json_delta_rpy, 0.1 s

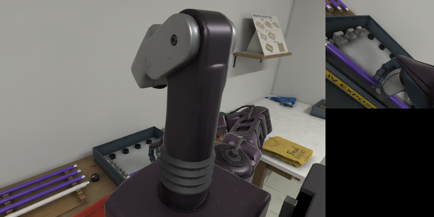R 444 -349 48, 1 2 -100, 100 -8 1, 5, tips 13 29 104, 20 47 105, 5 48 105, -9 34 55, -18 33 49. Base. Camera -77 179 591, 63 -68 -38, -72 -69 4

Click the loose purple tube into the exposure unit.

{"arm": {"position": {"x": -0.3, "y": 0.0, "z": -1.1}, "grip": 0.00}}
